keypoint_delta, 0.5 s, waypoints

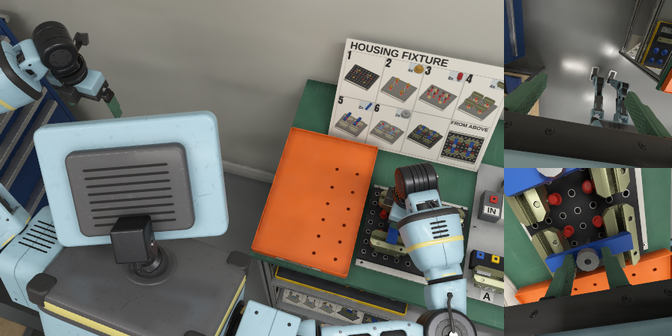R 264 1188 451, 0 100 0, -39 0 -92, 38. L -438 933 644, 0 100 0, 94 0 -35, 110. Base. Camera 1294, -7 89 45, 100 8 0

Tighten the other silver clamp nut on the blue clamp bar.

R500500501441499491559499506 L500500500 B500500500
